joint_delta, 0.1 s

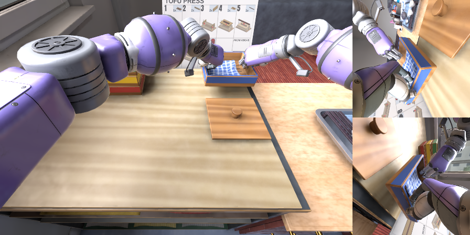R joints 113 47 -80 63 107 -41 -98, 741 -286 108, 70 -17 -69, 12 99 -12, 2, tips 15 37 124, 22 54 125, 9 55 125, -10 43 56. L joints 120 0 -94 49 70 -35 -41, 742 -111 108, 70 16 -70, -11 99 11, 2, tips 16 -38 124, 25 -55 126, 6 -56 125, -10 -42 56. Torso joints 298. Base. Head 0 50. Camera 197 0 435, 64 0 -77, 0 -100 0

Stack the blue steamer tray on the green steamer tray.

R524509490537471494552498t500532484i498482492m497488494r500499500 L521534504557488477528498t504469484i495518492m499516491r500500500 B500500500 E500500
